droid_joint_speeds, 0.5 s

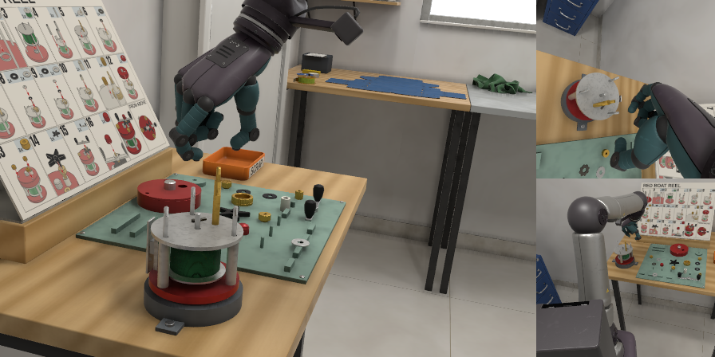R joints 9 21 -15 84 32 55 -79, 580 -131 149, 3 -24 -97, 78 61 -13, 27, tips 17 17 107, 16 75 108, 6 43 74, -10 40 66, -22 39 60. Torso joints 520. Base. Camera 588 554 339, -10 -95 -29, -99 8 8

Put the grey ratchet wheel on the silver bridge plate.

[0.49, 0.39, 0.04, -0.21, 0.42, 0.44, -0.06, 0.78, 0.000, 0.002, -0.001, 0.000, -0.006, -0.001, 0.000, 0.000, 0.000, 0.000, 0.000, 0.000, 0.000, 0.000, 0.000, 0.000, 0.000, 0.000, 0.000]
